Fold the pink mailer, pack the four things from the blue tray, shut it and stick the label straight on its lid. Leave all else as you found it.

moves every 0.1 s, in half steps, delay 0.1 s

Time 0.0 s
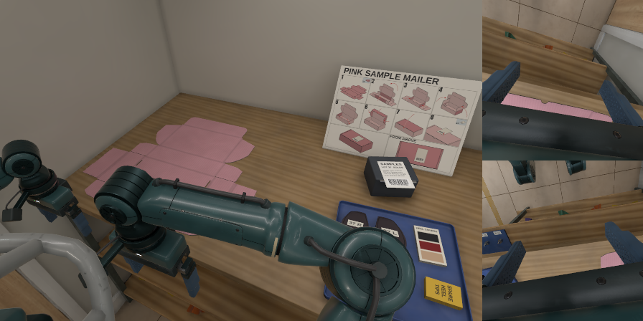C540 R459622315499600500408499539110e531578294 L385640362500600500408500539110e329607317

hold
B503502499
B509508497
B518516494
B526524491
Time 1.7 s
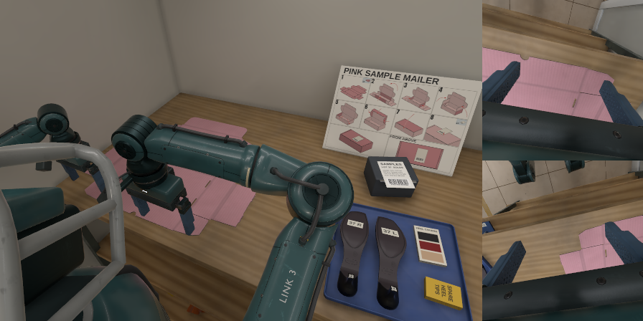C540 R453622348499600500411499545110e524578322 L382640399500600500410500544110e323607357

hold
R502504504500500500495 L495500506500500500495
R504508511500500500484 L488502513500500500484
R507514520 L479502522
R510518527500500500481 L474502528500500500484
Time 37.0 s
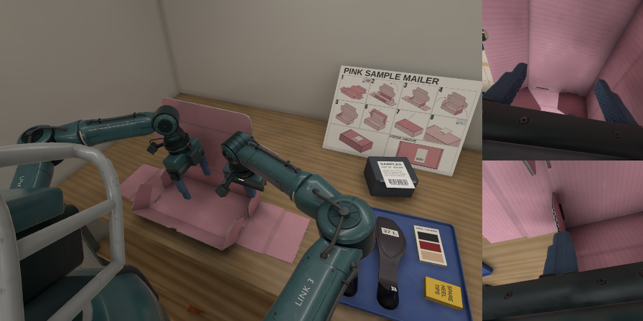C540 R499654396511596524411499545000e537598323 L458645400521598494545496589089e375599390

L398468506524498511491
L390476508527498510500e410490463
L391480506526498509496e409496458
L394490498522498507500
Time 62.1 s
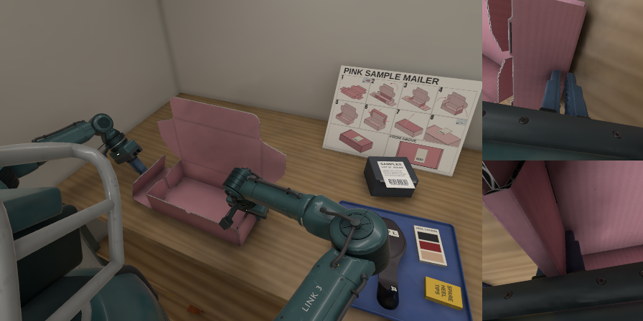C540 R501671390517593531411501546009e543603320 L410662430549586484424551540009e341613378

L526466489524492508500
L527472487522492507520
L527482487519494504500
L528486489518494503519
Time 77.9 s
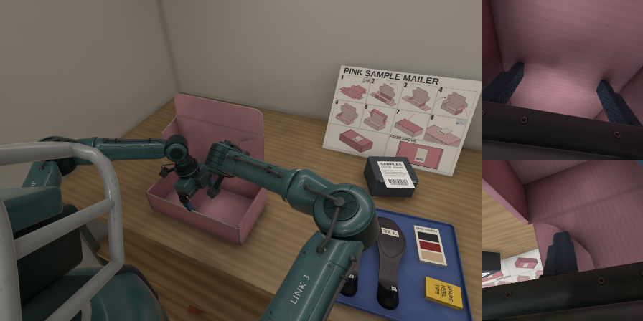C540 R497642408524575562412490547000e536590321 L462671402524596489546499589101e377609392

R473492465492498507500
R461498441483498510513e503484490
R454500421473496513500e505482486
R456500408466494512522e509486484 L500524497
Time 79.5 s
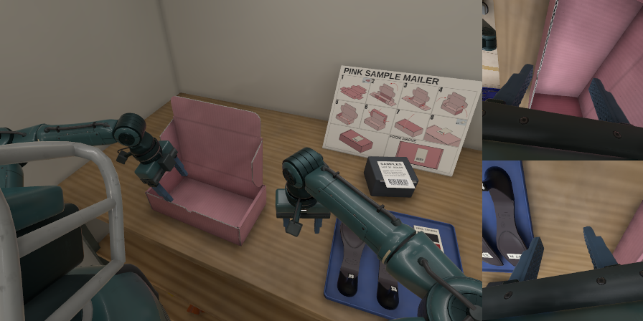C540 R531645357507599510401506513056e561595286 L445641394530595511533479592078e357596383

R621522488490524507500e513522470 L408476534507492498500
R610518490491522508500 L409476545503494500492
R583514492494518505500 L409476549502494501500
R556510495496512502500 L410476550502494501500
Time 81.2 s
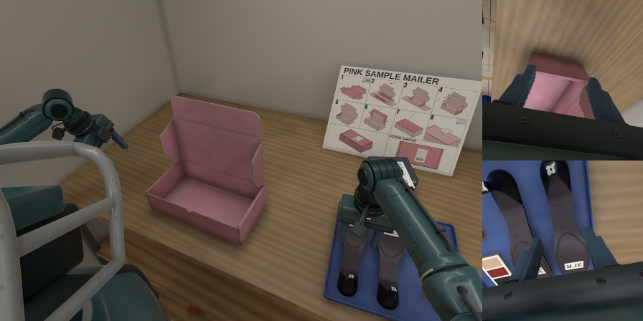C540 R561654353500600500406500534056e565603278 L403629414529593520523473593070e329607365

R497564498e503516500
R498556499
R500542500
R500532500
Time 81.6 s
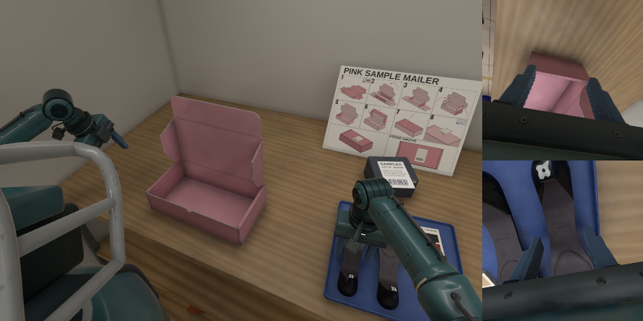C540 R561667353500600500406500534056e566606278 L403629413529593520523473593070e329607365

R500520500
R500512500
hold
hold
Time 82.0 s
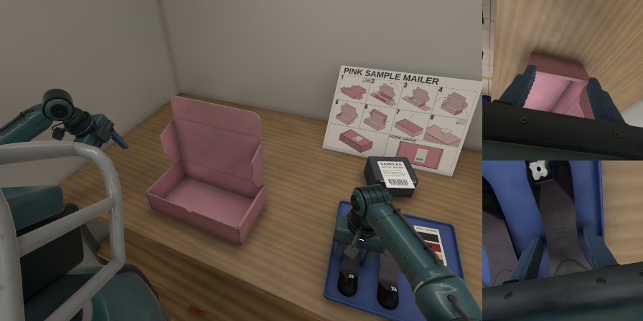C540 R561671353500600500406500534056e566608278 L403629413529593520523473593070e329607365

hold
R500500500500502500460
R500500500500500500460
R500500500500500500460
R500500500500500500460
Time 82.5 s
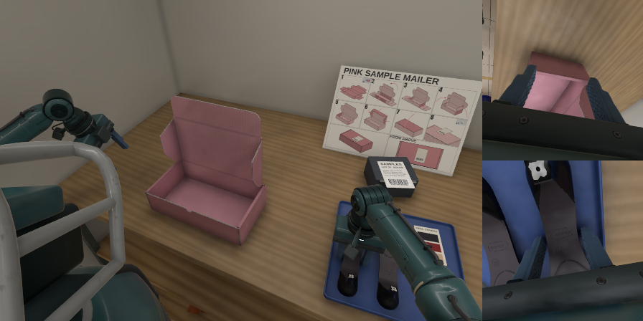C540 R561671353500600500406500534045e566608278 L403629414529593520523473593070e329607365

R500500500500500500490
R500500500500500500490
R500500500500500500490
R500500500500500500490
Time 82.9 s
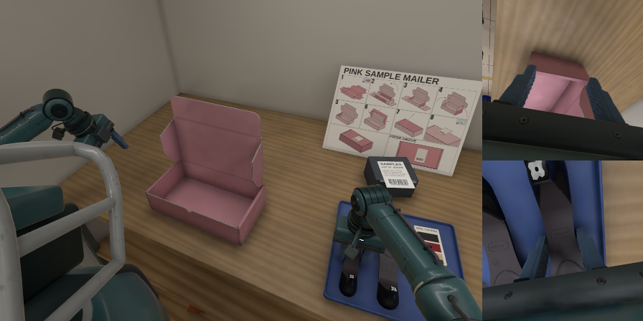C540 R561671353500600500406500534037e566608278 L403629413529593520523473593070e329607365

R500500500500500500490
R500500500500500500490
R500500500500500500490
R500500500500500500490
hold
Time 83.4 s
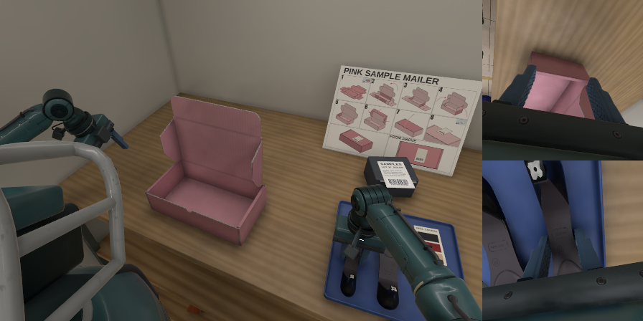C540 R561671353500600500406500535032e566608278 L403629414529593520523473593070e329607365

hold
R500494500
R500482500500500500490
R500456500
R500434500
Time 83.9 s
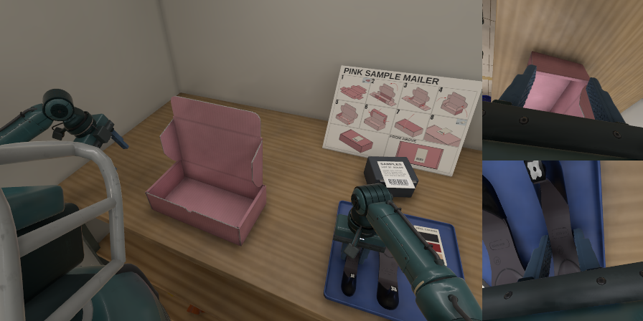C540 R561669353500600500406500534031e566608278 L403629414529593520523473593070e329607365

R497412500500498500500e494464501
R496404499500492497500
R487418498501478496500
R478442496501464496500
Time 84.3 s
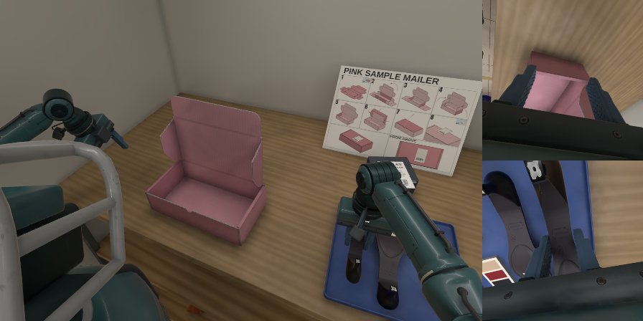C540 R560652353501600500405500532030e565602277 L403629414529593520523473593070e329607365

R469466495502448494500
R460482493503436492500
R456490492503432492500
R456492492503432492500e500494490
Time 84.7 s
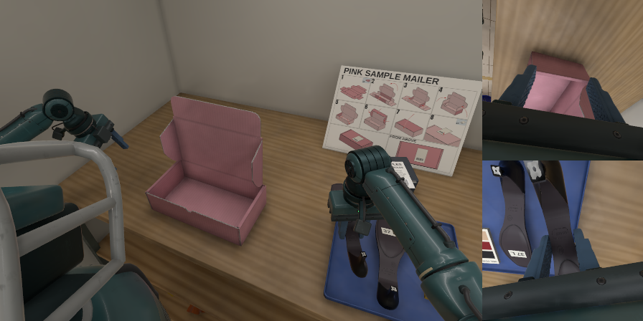C540 R554643351505600503400505496030e565599276 L403629414529593520523473593070e329607365

R458492493503432492500e499492492
R458490493503430492500e500496493
R456490492503430492500e500496493
R455492494502432494500
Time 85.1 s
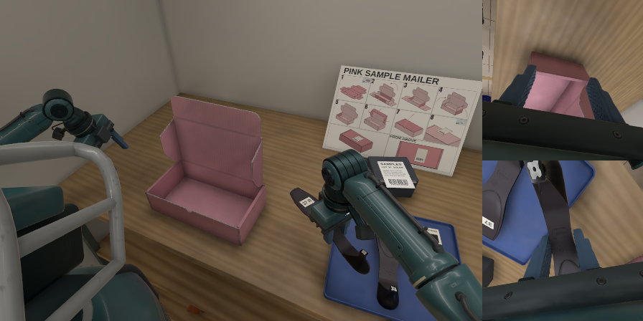C540 R544642350508599509416512447030e565598275 L403629414529593520523473593070e329607365

R447492501502440494500
R437494511502452494500
R424496526502470497500
R410498540504484498500
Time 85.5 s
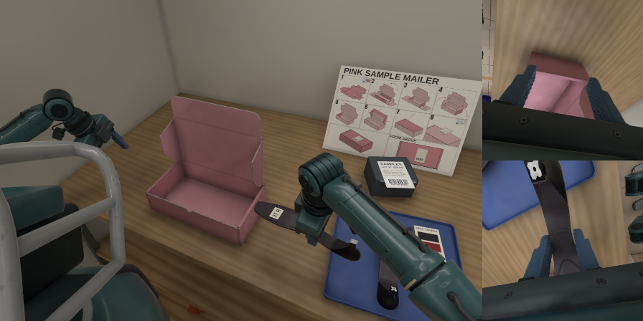C540 R533640350509599515448517416030e564597277 L403629413529593520523473593070e329607365

R401500549e464470585
R398500554
R398498554503500500500
R398500554
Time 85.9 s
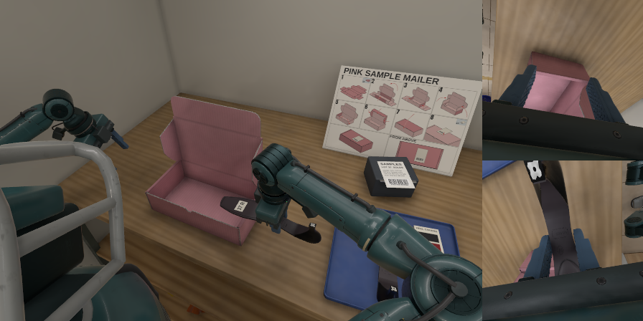C540 R515640359509598517455519413030e557592295 L403629414529593520523473593070e329607365

R399500555e431480586
R401504559e425484581
R407506565499500502500e419494579
R411510569498500503500e417506575
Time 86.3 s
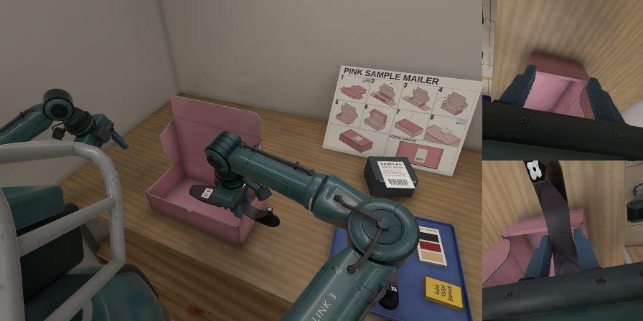C540 R490640372509598517455519413030e542588314 L403629413529593520523473593070e329607365

R417512571495500504500e414512568
R426514570495500504500e414516558
R445512554
R465506534499500502500
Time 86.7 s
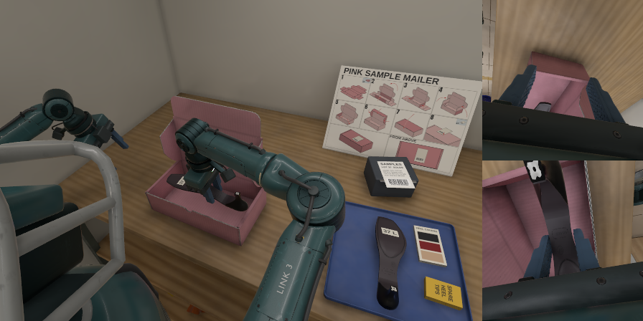C540 R472643387507599513454515412030e523590329 L403629414529593520523473593070e329607365

R485500516 L500498500
R495500506
hold
hold
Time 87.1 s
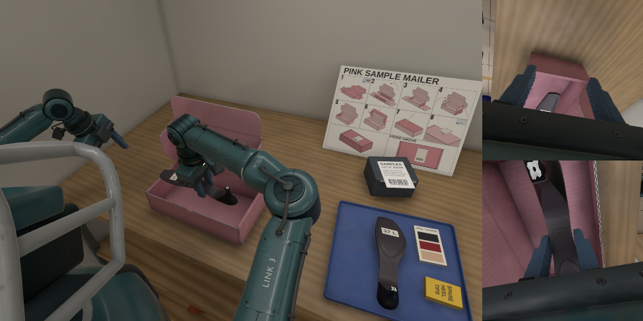C540 R467644392507599512454514412030e517592332 L403629414529593520523473593070e329607365

hold
hold
R507512510503500500500
R513526522507500498500
R520548537511500496500
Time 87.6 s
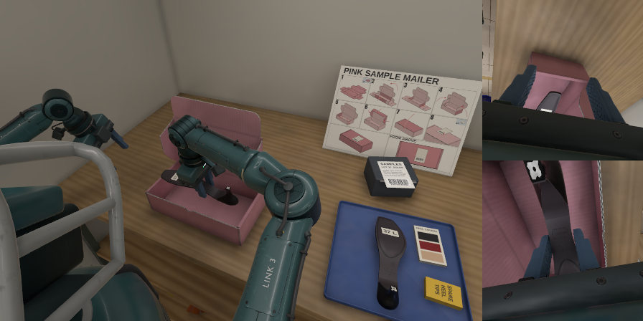C540 R468646393507599514454515412030e517592333 L403629414529593520523473593070e329607365

R524564548512500494500
R526574549512498494500
R523576542509498494500e493536512
R516564529e494530508
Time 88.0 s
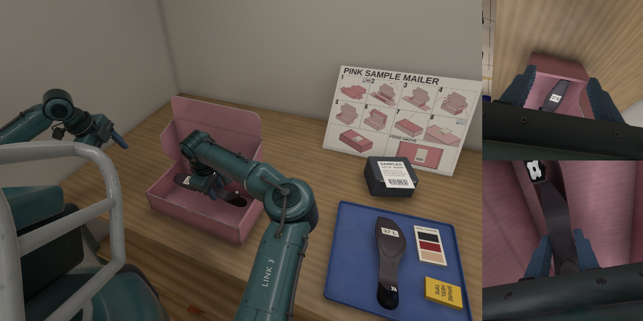C540 R473660403511597521455524414030e517599335 L403629414529593520523473593070e329607365

R507548518503500500500e495524506
R504530508
R503514502
hold
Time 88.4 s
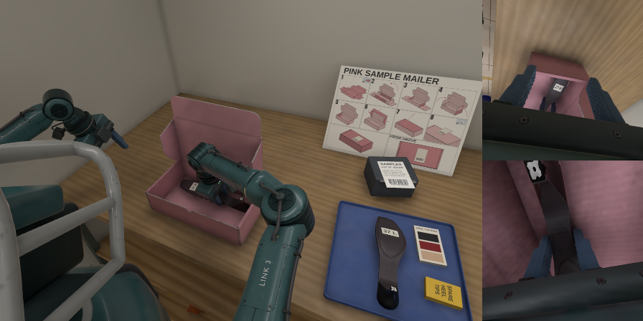C540 R475669407512597523456526414030e516605336 L403629414529593520523473593070e329607365

hold
hold
R500500500500500500520
hold
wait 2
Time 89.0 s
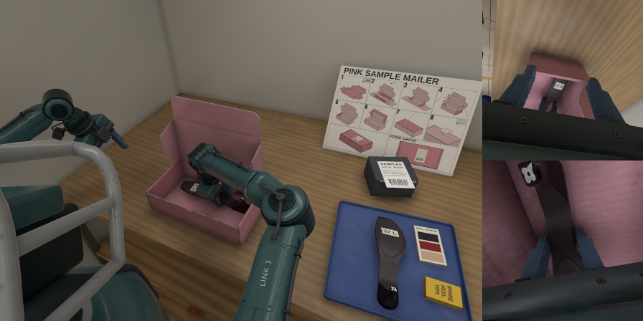C540 R475669407512597523456526414041e516605336 L403629414529593520523473593070e329607365

hold
hold
R498494499
R498482496
R493464490
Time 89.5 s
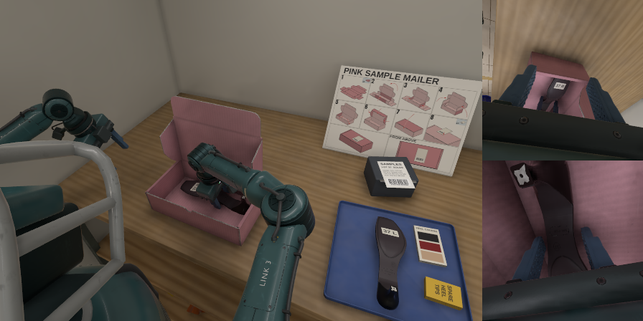C540 R475669406512597523456526414050e516605336 L403629414529593520523473593070e329607365

R490446480496500502500
R486434465489500504500
R483428450484500508500e508458486
R487432433485500506500e520458480
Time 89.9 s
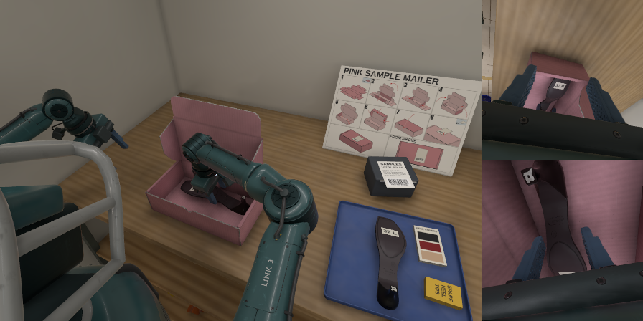C540 R473658402510597520455522413050e517600335 L403629414529593520523473593070e329607365

R501442421492500504500e543464469
R522458417499504502500e559464457
R542470417507514498500e569468447
R557480427511528498500e570476443
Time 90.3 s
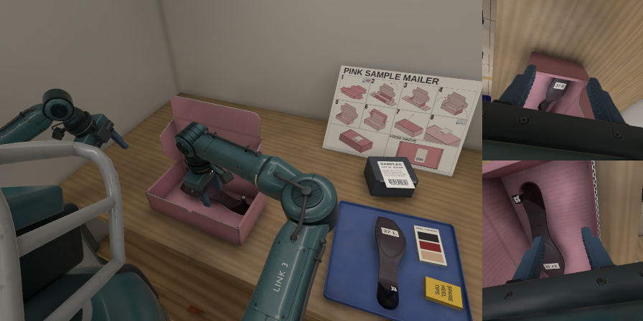C540 R473646386507599514454516413050e526591328 L403629414530593520523473593070e329607365

R565488439510544503500e566482442
R570494450507556508504e559490444
R571496455506564509500e555494443
R571498458504566511500e550498443
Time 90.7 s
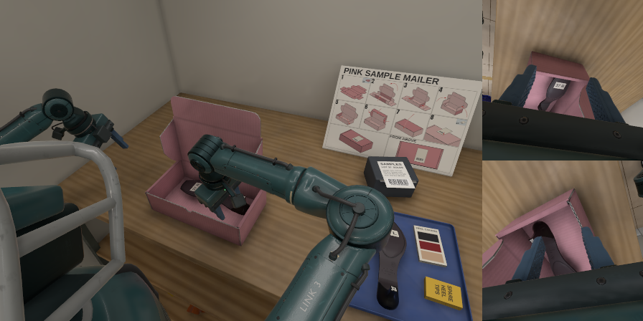C540 R486642372510598519430521431054e540587315 L403629414530593520523473593070e329607365

R571498458504566511500e547500440
R575498459504564511500e544502438
R580500462504560508500
R591504465501550508500
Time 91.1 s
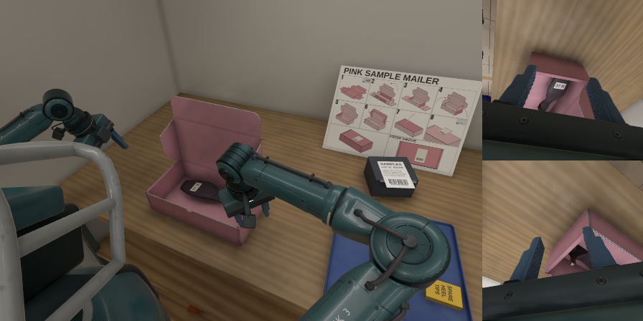C540 R499642364511598518407516468054e551587302 L403629414530593520523473593070e329607365

R604508470497538508500
R615512473494528508500
R622514476492524507500e532530434
R626516479492520507500e523526442
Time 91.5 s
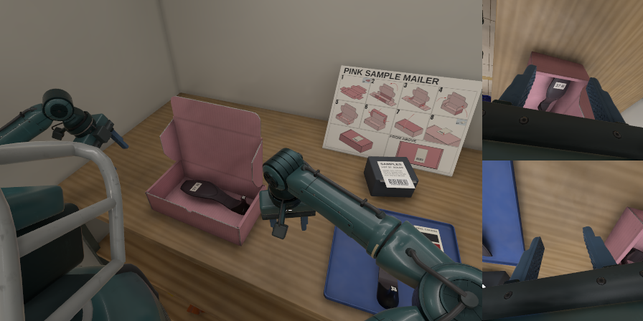C540 R524643356510599514401509504054e560592286 L403629414530593520523473593070e329607365

R627514480492518507500e518524449
R626516479492520507500e514524458
R624516480492520507500e509520472
R622516481491518506500e506516482
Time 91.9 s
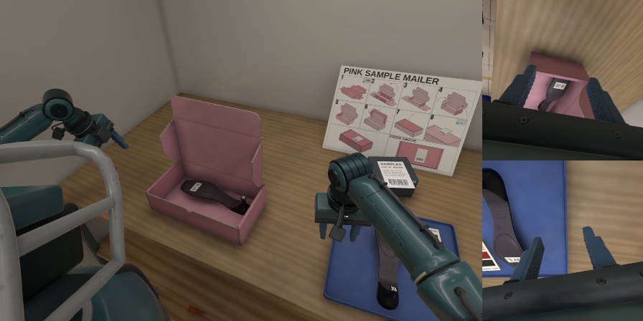C540 R551646352505600507402504519054e565598275 L403629414529593520523473593070e329607365

R619514481492518507500e504510495
R599512484494516505503e502510501
R568508489496510502500e501508506
R538504496498506499500
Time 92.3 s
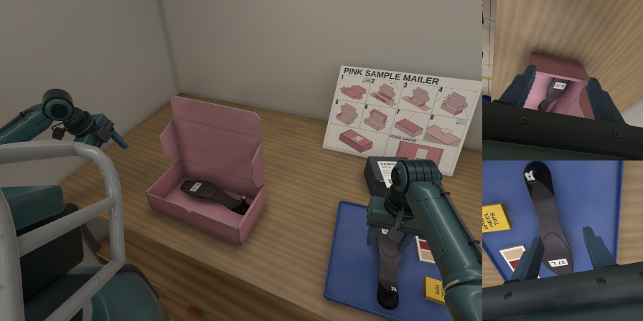C540 R576649347500600501405500532055e566601272 L403629414529593520523473593070e329607365

R516500499
hold
hold
hold
